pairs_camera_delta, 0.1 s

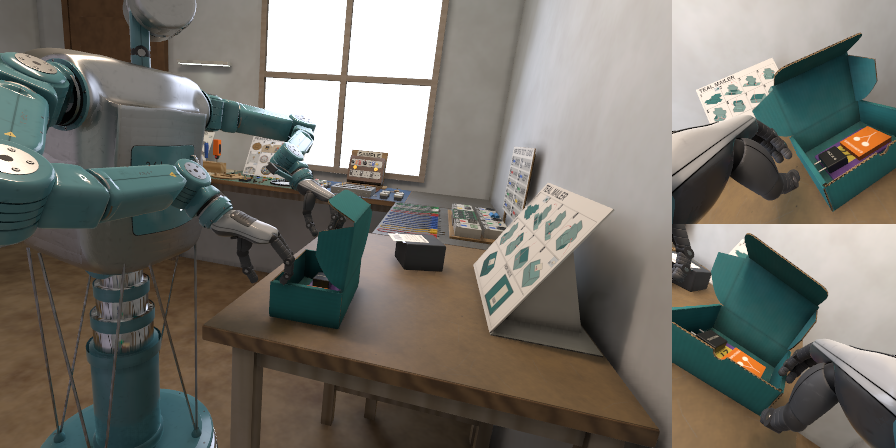R -125 96 722, 19 93 32, 95 -9 -31, 52, tips 15 13 124, 22 80 125, 4 79 125. L -37 19 935, -2 99 -16, -96 2 26, 21, tips 16 -33 122, 21 -66 124, 4 -72 124. Base. Camera 1152, 8 -97 -23

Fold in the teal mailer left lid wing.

R: position x=-2 y=+8 z=+2 rotation rx=+0.5 ry=-0.3 rz=+1.5 grip=+1 thumb thumb_x=-1 thumb_y=+1 thumb_z=-1 index index_x=+0 index_y=+0 index_z=+0 middle middle_x=-1 middle_y=+2 middle_z=+3 | L: position x=+38 y=-18 z=+24 rotation rx=-11.9 ry=-1.9 rz=+6.0 grip=+7 thumb thumb_x=-1 thumb_y=+4 thumb_z=+1 index index_x=+0 index_y=-1 index_z=+1 middle middle_x=+0 middle_y=+2 middle_z=+1 | base forward=+0 left=+0 turn_left=+0.0
